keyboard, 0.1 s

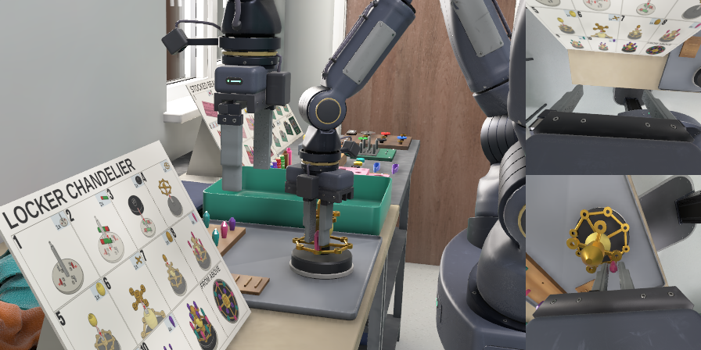R 102 380 1199, 0 100 0, 79 0 -62, 18. L -13 180 824, 0 100 0, 27 0 96, 110. Base. Camera 461, 0 22 98, 100 -2 0

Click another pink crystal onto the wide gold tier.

R> r6 z9
